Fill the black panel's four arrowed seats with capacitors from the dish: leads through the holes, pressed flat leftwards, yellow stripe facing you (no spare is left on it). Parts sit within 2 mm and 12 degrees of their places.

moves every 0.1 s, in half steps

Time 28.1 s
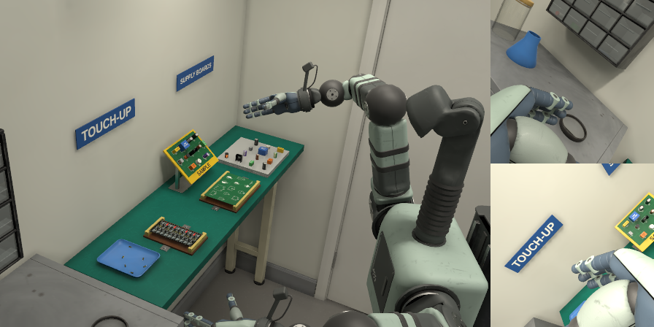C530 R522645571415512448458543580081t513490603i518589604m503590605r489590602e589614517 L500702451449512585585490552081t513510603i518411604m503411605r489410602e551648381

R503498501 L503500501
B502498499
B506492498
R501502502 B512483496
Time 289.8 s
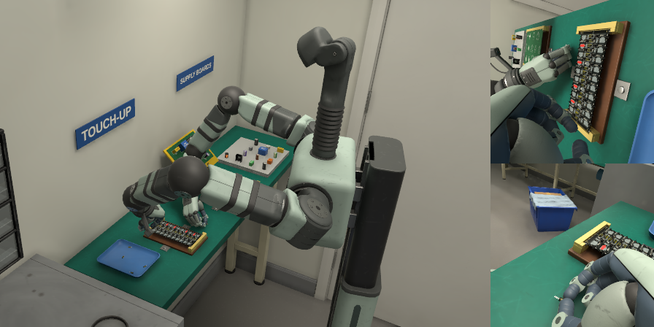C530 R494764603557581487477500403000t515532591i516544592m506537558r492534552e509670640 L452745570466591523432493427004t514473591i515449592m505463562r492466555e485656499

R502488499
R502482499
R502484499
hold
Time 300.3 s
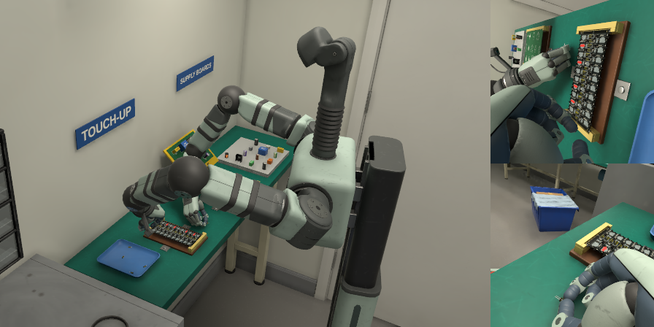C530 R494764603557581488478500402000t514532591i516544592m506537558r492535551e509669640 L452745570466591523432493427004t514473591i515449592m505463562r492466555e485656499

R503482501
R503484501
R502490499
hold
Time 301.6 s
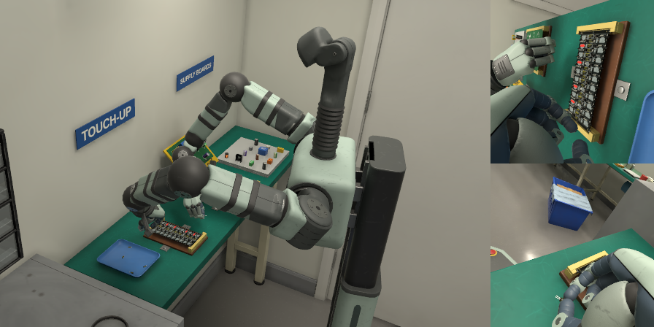C530 R491755600538593499498500400000t514532590i516544592m506537558r492535551e510654630 L452745570466591523432493427004t514473591i515449592m505463562r492466555e485656499

R496482483499476527500
R496484483497476528500
R494484484496476529500
R494486484494476528500
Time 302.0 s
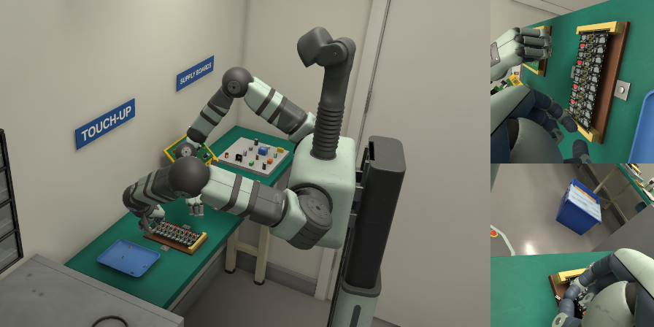C530 R489751596514599502519499402000t514532590i516544592m506537558r492535551e512647622 L452745570466591523432493427004t514473591i515449592m505463562r492466555e485656499

R496490486494476528500e506486487
R496494486492476527500
R494496487492476527500
R494500487492476527500
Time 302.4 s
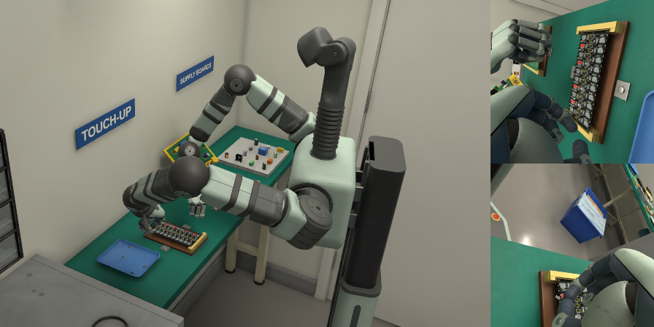C530 R487750593493600497536500407000t514532590i516544592m506537558r492535551e513644619 L452745570466591523432493427004t514473591i515449592m505463562r492466555e485656499

R494500487489476527500
R494500487486476526500
R495500489485476524500
R495500489485476524500
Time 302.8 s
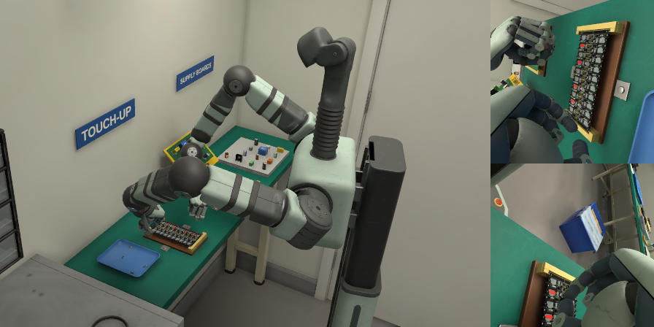C530 R484750590478596486551499414000t514532590i516544592m506537558r492535551e512645619 L452745570466591523432493427004t514473591i515449592m505463562r492466555e485656499

R495502489485476524500
R494502487484476523500
R492502488481476522500
R493506490480476521500
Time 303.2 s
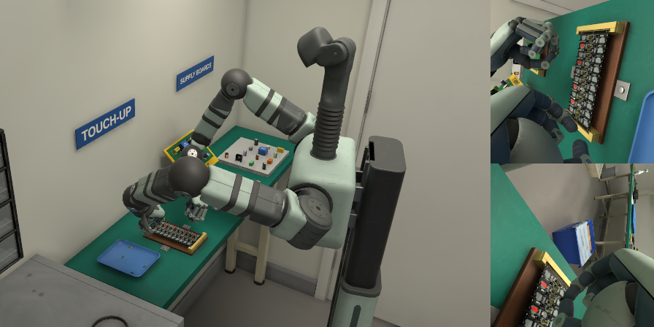C530 R482751587464587466568499426000t514532590i516544592m506537558r492535551e511648621 L452745570466591523432493427004t514473591i515449592m505463562r492466555e485656499

R493508490480476521500
R492506488480476521500
R492506488479476519500
R492506488478476517500
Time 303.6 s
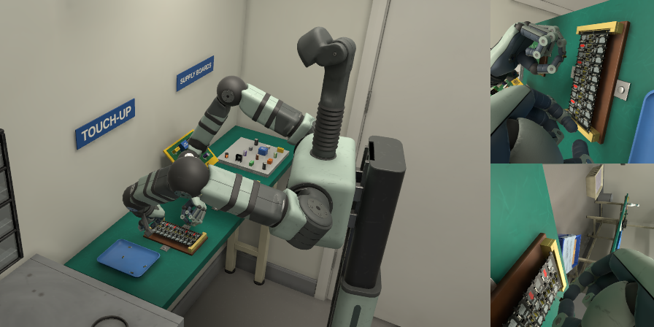C530 R480752584460575447580500440000t514532590i516544592m506537558r492535551e508656625 L452745570466591523432493427004t514473591i515449592m505463562r492466555e485656499

R492506488477476516500
R491506489475476517500
R492508491477478516500
R494514492483484511500
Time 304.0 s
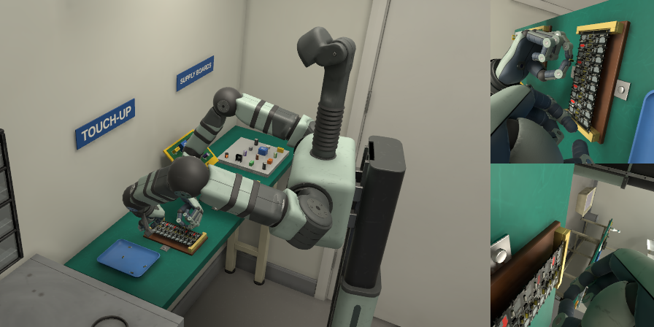C530 R477753581463559429589500454000t514532590i516544592m506537558r492535551e506667631 L452745570466591523432493427004t514473591i515449592m505463562r492466555e485656499

R498520494492492506500
R501514494497496502500
R503506498
hold
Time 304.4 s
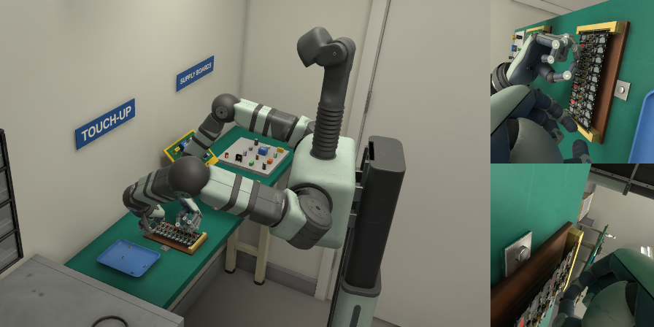C530 R477756580464557426590500457000t514532590i516544592m506537558r492535551e505673631 L452745570466591523432493427004t514473591i515449592m505463562r492466555e485656499

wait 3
R503500501
R503502501
hold
R503500501
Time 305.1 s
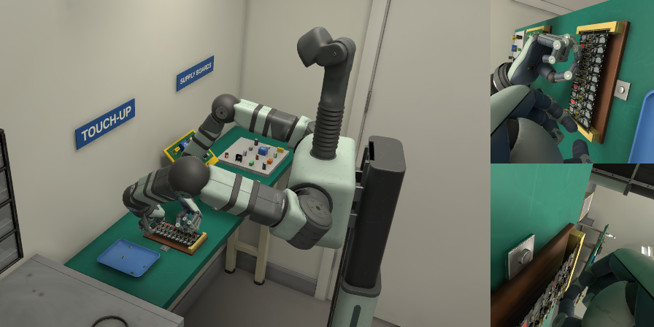C530 R477756581464557426590500457000t514532590i516544592m506537558r492535551e505673632 L452745570466591523432493427004t514473591i515449592m505463562r492466555e485656499

R503500501
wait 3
R502500499
hold
hold
R503500501
hold
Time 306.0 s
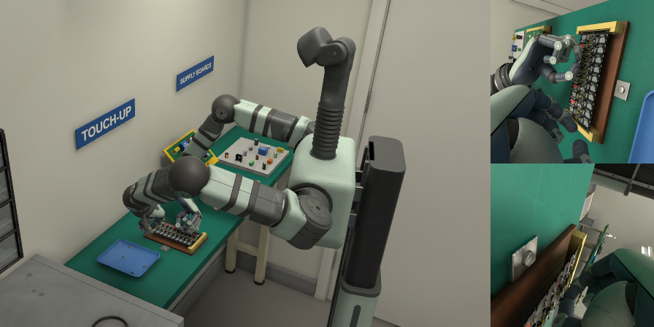C530 R477757581464557426590500457000t514532590i516544592m506537558r492535551e505674632 L452745570466591523432493427004t514473591i515449592m505463562r492466555e485656499

R502500499
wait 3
R503500501
R504502502
hold
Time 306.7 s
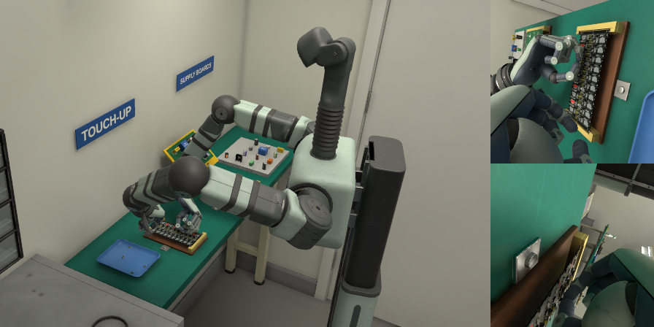C530 R477757581464557426590500457000t514532590i516544592m506537558r492535551e505674632 L452745570466591523432493427004t514473591i515449592m505463562r492466555e485656499

hold
hold
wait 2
Rt500501500i500498499
Rt501500500i500499500
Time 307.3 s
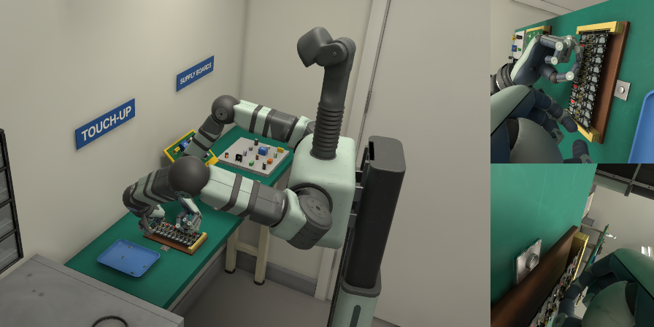C530 R477757581464557426590500457000t514532591i516544592m506537558r492535551e505674632 L452745570466591523432493427004t514473591i515449592m505463562r492466555e485656499

Rt500499500i500501500
Rt500499500
Rt500498500i500502500
Rt500498500i499505500m500500502r500499502
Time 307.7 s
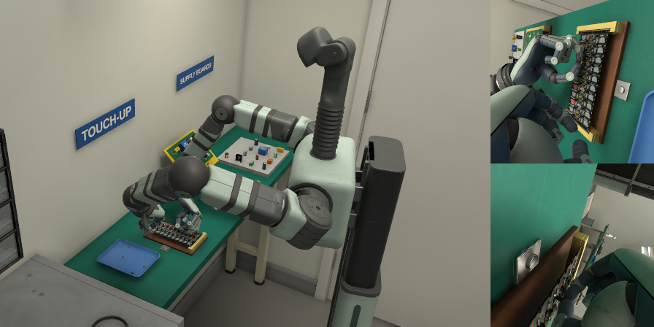C530 R477757581464557426590500457000t514531591i516545592m506537557r492535551e505674632 L452745570466591523432493427004t514473591i515449592m505463562r492466555e485656499

Rt500499500m500499503r500499503
Rm500500504r500499504
R503498498i500501500m499500502
R503496498m499500502
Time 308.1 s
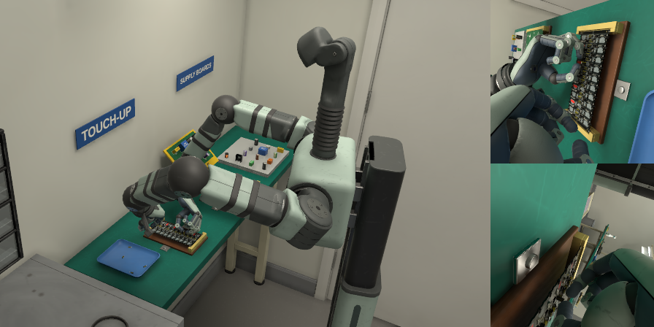C530 R477757581464557426590500457001t514530591i515549592m506536561r492534555e505674632 L452745570466591523432493427004t514473591i515449592m505463562r492466555e485656499

Rm500500501
R503496501
hold
hold
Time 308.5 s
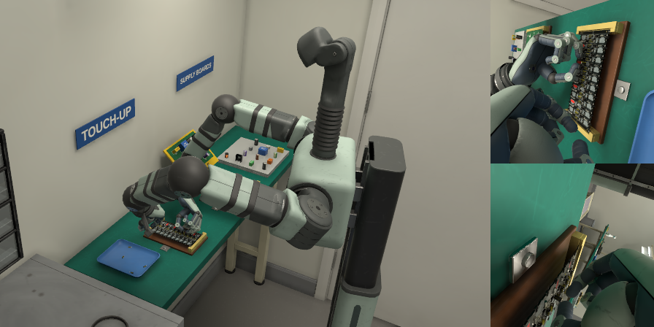C530 R477757581464557426590500457000t514530591i515549592m506536562r492534555e505674632 L452745570466591523432493427004t514473591i515449592m505463562r492466555e485656499

hold
R502492499502506496500t500498500i500502500
R503486498506512494500
R503486498510520493500
R502492496513526491500
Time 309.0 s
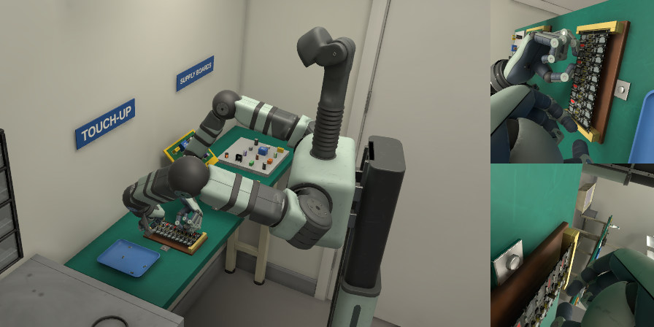C530 R477755581461560430587499451003t514528591i515551592m506536562r492534555e505668631 L452745570466591523432493427004t514473591i515449592m505463562r492466555e485656499

R505496497514528488500
R503498498514530488500
R503498498513530487500
R503498498512530485500
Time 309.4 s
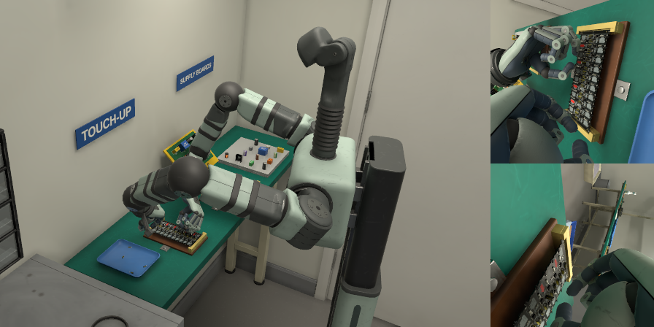C530 R477755581453572448572497431003t514528591i515551592m506536562r492534555e507661628 L452745570466591523432493427004t514473591i515449592m505463562r492466555e485656499

R503498498512530485500
R501498497512530485500
R501498497509530484500
R502500496508530483500
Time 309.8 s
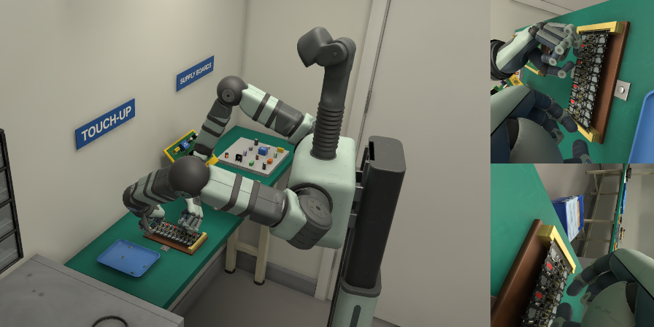C530 R477755581453581465554496416003t514528591i515551592m506536562r492534555e508655625 L452745570466591523432493427004t514473591i515449592m505463562r492466555e485656499

R502500499508530483500
R502500499506530484500
R501498497505530482500
R501498497505530482500
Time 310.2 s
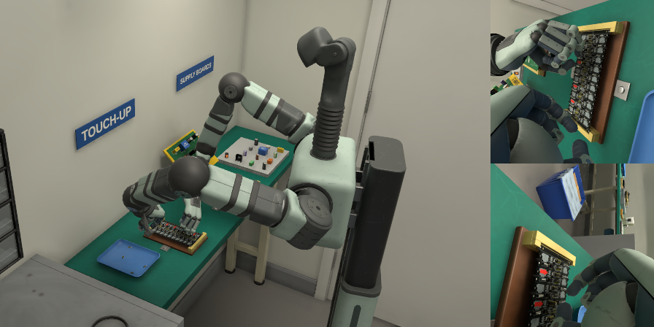C530 R477756581458588480533494406003t514528591i515551592m506536562r492534555e509652623 L452745570466591523432493427004t514473591i515449592m505463562r492466555e485656499

R499500498502530482500
R500500500502530482500
R500500500502530482500
R501500497499530481500
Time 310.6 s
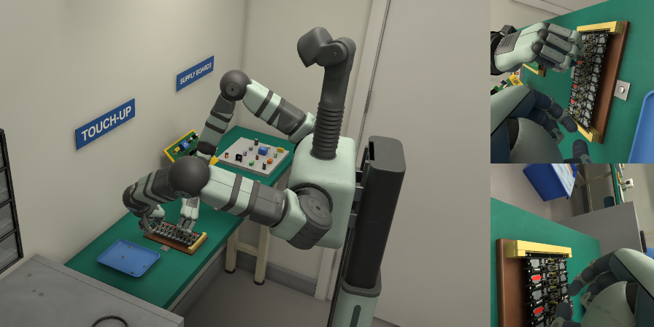C530 R477756581468594490510493401003t514528591i515551592m506536562r492534555e510650622 L452745570466591523432493427004t514473591i515449592m505463562r492466555e485656499

R502500499498530482500
R500500500498530482500
R500500500495530482500
R498500501495530482500
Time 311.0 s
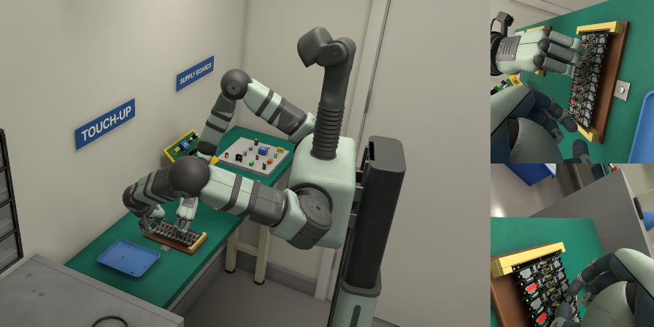C530 R477757581480598494486491401003t514528591i515551592m506536562r492534555e511649622 L452745570466591523432493427004t514473591i515449592m505463562r492466555e485656499

R501500502495530482500
R501500502493530483500
R500500500492530484500
R500502500493526486500
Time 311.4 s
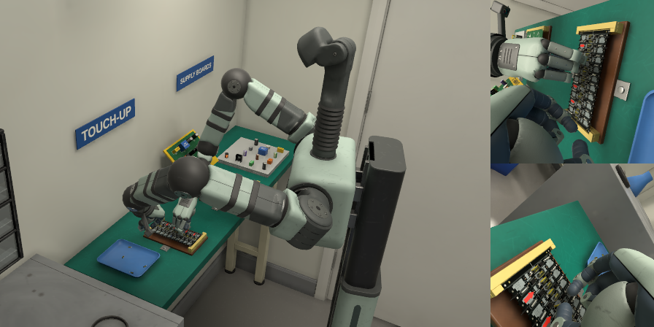C530 R477757582490599493466490406003t514528591i515551592m506536562r492534555e511649624 L452745570466591523432493427004t514473591i515449592m505463562r492466555e485656499

R500504500496516491500
R501508497
R498506494
R497502492
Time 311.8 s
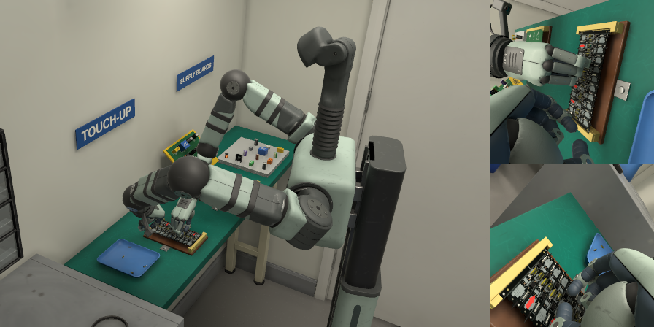C530 R477758581495600491456490411003t514528591i515551592m506536562r492534555e510651624 L452745570466591523432493427004t514473591i515449592m505463562r492466555e485656499

R499500491
R499500491
R497500492
R496500491
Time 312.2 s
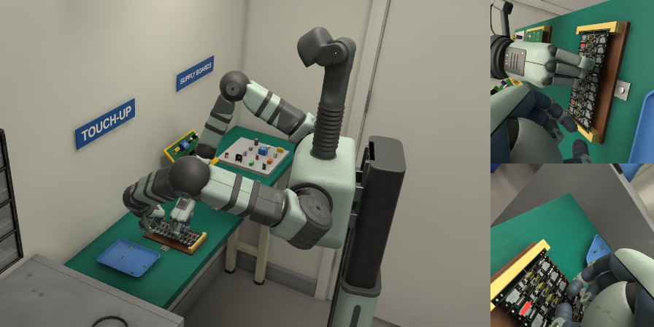C530 R476759579495599491456490411004t514527591i515551592m506536562r492534555e510651623 L452745570466591523432493427004t514473591i515449592m505463562r492466555e485656499

R498500489
R499500491
hold
R502500499
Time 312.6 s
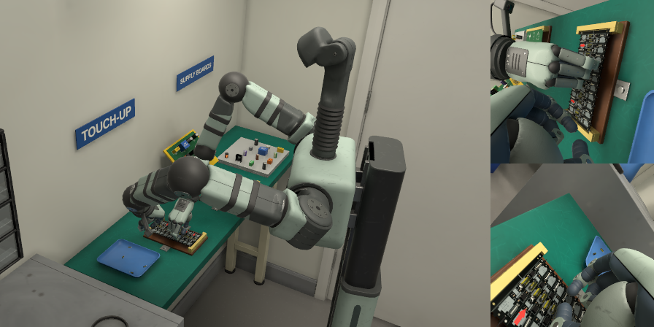C530 R475759578495600491457490410004t514528591i515551592m506536562r492534555e509651622 L452745570466591523432493427004t514473591i515449592m505463562r492466555e485656499

R501502502
hold
hold
Rt500499500
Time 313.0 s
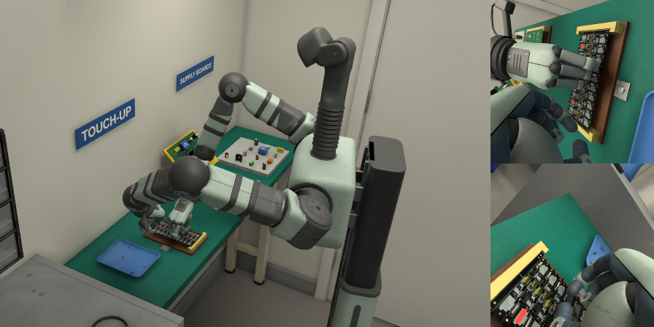C530 R475759578495600491457490410003t514528590i515551592m506536562r492534555e509652622 L452745570466591523432493427004t514473591i515449592m505463562r492466555e485656499

hold
hold
hold
hold
hold
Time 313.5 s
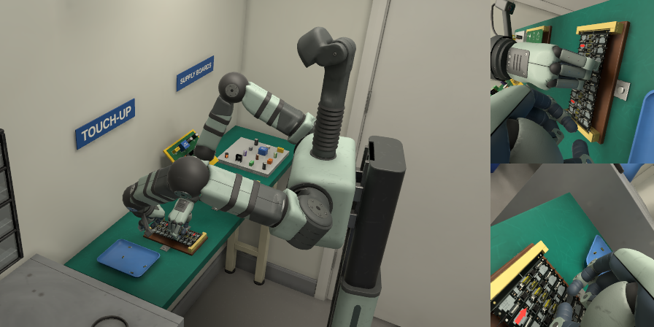C530 R475759578495600491457490410004t515527590i515551592m506536562r492534555e509652622 L452745570466591523432493427004t514473591i515449592m505463562r492466555e485656499

R502500499
R503502501
hold
hold
hold
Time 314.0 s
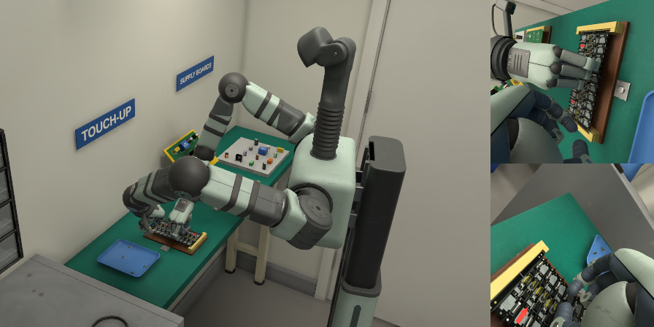C530 R475759578495599491457490411003t514528590i515551592m506536562r492534555e509652622 L452745570466591523432493427004t514473591i515449592m505463562r492466555e485656499

R507490510499500498500 L498502497499484498500
R514480524499500496500 L494504492499470496500
R524478547499496491500 L493504490498464494500
R532482565497492485500 L494506492497464495500
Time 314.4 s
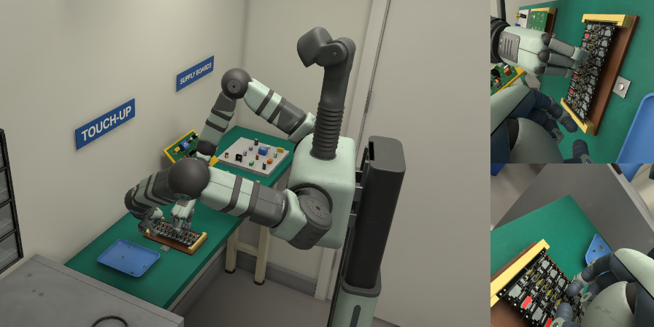C530 R478756583499600491457491410004t514527590i515551592m506536562r492534555e512649626 L450746569465592516446494416004t514473591i515449592m505463562r492466555e485656497

R537486577495490482500 L493506493497464495500
R538488583495490482500 L493506493497464492500
R539488584498490482500 L492506491499464491500
R538490583498490482500 L493506490500464493500e496510491
